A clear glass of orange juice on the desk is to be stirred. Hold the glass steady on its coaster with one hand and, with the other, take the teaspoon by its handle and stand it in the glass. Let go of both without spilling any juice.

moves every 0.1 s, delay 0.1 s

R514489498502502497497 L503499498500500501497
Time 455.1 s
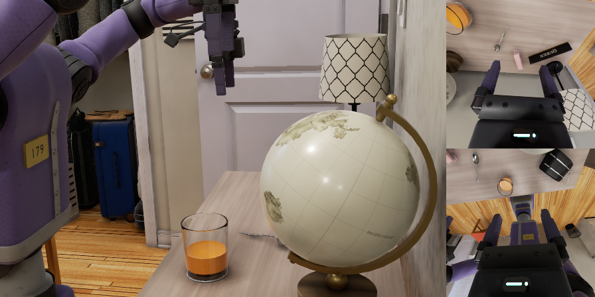C516 R498519439500600499478499403068e459496421 L499547516506600504523495597068e462512545

R511498499502500498500 L503501496498500503500
R507509502502499497494 L505512493499502501491e485520518
R500524505501497496500e469474464 L507524490499504500500e488526518
R494538508501494494493e474482458 L509534487498505500493e488526517
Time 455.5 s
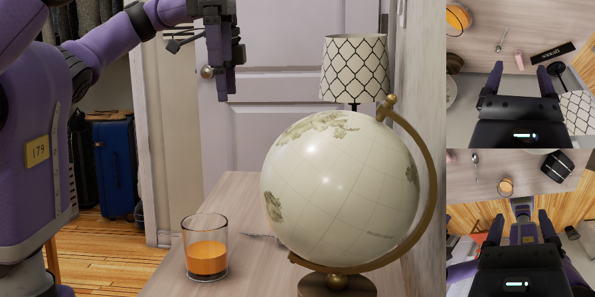C516 R497525440501600498480498402059e457494418 L499550514505600503526496597059e463513545

R493544510501492492500e476487463 L510539486498506500500
R491547511501492492492e478488474 L510541485498507499492
R491547511502492492500e480487484 L510541486498508499500
R492548511502491492491e484487492 L509541487498508500492e489523514
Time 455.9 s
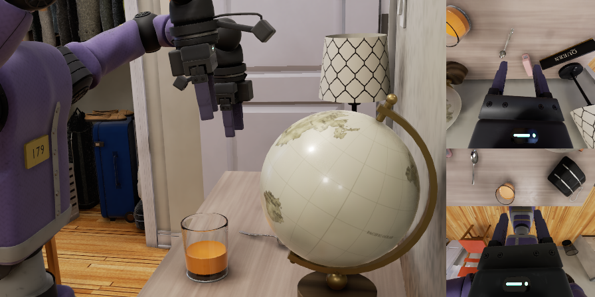C516 R492545444514599499491500400044e455495405 L502568509507600500535497594044e466519545

R494548511501490491500e487487500 L510542487498508500500e490524514
R496547512502489490493e490486509 L511543490499508499493e490517512
R498545513502489489500e493487517 L511543491499508498500e490514511
R499543512502488489500e499493519 L511543492498508498500e490517512
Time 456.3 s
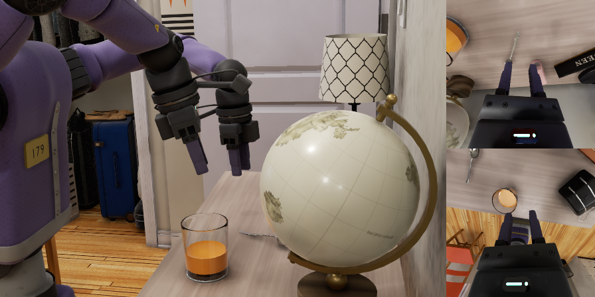C516 R488564448527596503505502400028e456496404 L504584504508600498546498589029e472526542

R500539511502487489500e503497519 L511543494498509499500
R503533509502488489500e505500518 L511542496499510498500
R505524508502490491500e505503513 L510535499499508498500
R506514507501493494500 L509524501500505499500
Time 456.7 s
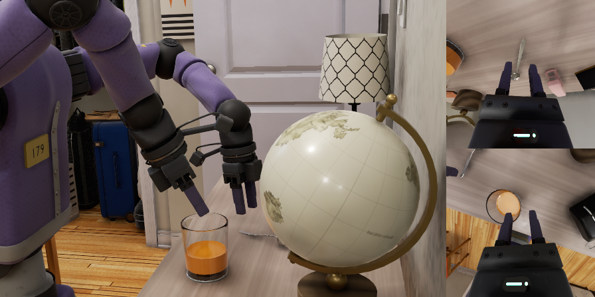C516 R487582452542590510523500403028e462501410 L506603500510599493559500581029e476533538

R505507504501497497500 L507514502501503500500
L507507503501501500500
R503502501500500500500 L506504504
hold
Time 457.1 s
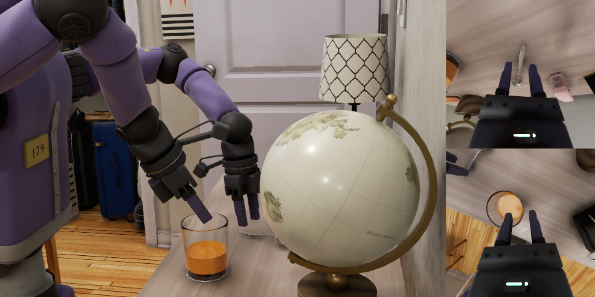C516 R488586454547587515530500404028e464505410 L507609499511599491564500577029e477536536

hold
hold
L506503502
R504502499 L507504502
L507504502
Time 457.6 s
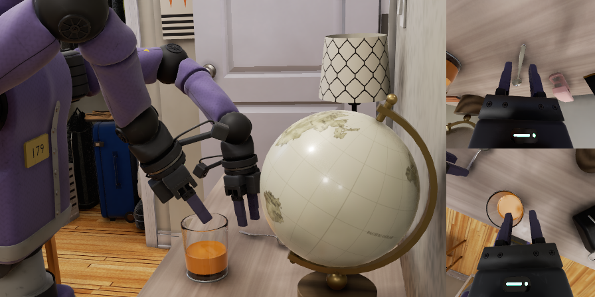C516 R488586454548587515530500405028e464505410 L507609499511599491564500577029e477536537

R504502500
R503502501
hold
R503503501 L506503503
R505506500 L507507503
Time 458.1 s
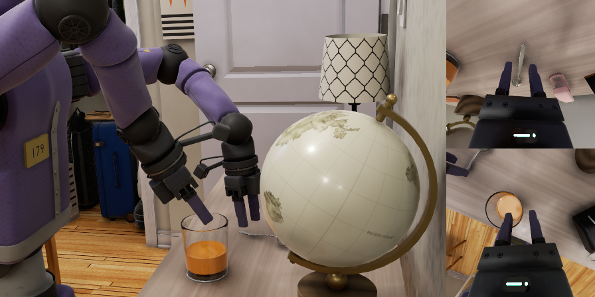C516 R488586454548587515530500405028e464505410 L507609499511599491564500577029e478536536

R507510499 L507511502e483503520
R509515501 L507513503
R509518502 L508514505
R507517502 L507514504501500500500
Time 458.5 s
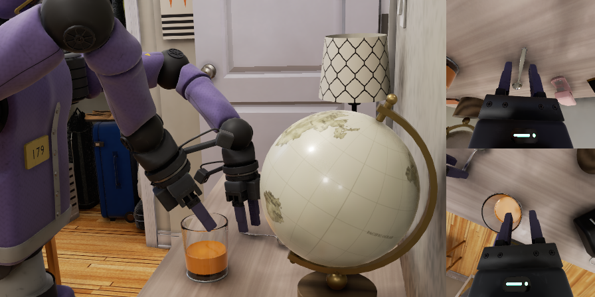C516 R490590454547587515530500405028e466509410 L507612499511599491564500577029e478539536

R504514501 L507512504
R504510501 L506509504
R504507501 L506507504
R504505500
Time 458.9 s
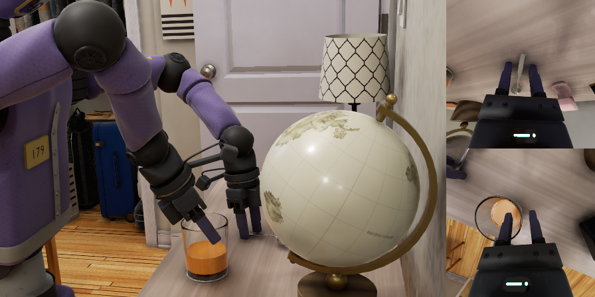C516 R491595454548587515530500405028e468514411 L507615499511599491564500577029e478541535

hold
hold
R503502501500500501478 L506507504501499500471
Re498495500
R503503500e499498496
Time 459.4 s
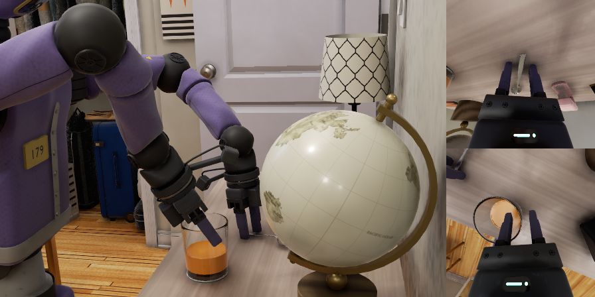C516 R491596454548587515530500405028e468514411 L508615499511599491564500576029e478541535

R503503500499501501500 L506508504502500501500
hold
R503503500500500501497
hold
